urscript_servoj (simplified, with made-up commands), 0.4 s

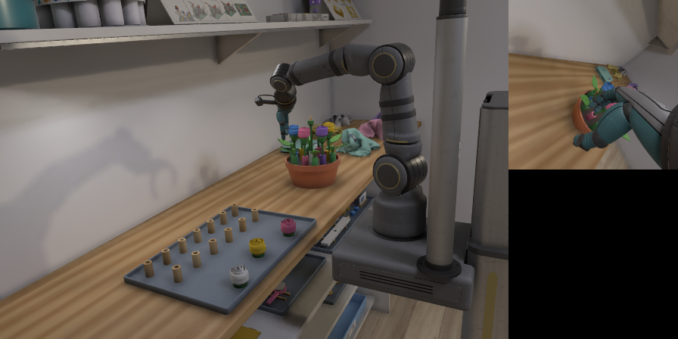R joints 19 -2 11 104 -35 61 71, 450 -135 225, 1 0 -100, 41 -91 1, 53, tips 13 6 104, 20 72 105, 6 72 105. Torso joints 538. Base. Camera -167 1029 524, 51 -81 -30, -85 -51 -8
servoj([0.3295, -0.0365, 0.1918, 1.8138, -0.6141, 1.0601, 1.2381])
rq_move(86)
set_thumb([0.013, 0.006, 0.104])
set_index([0.020, 0.072, 0.105])
set_middle([0.006, 0.072, 0.105])
set_torso([0.538])
set_base([0.000, 0.000, 0.0000])

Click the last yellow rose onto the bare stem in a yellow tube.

servoj([0.1851, -0.1375, 0.3572, 2.0256, -0.6393, 1.1247, 1.5314])
rq_move(85)
set_thumb([0.013, 0.006, 0.105])
set_base([0.000, 0.000, 0.0004])
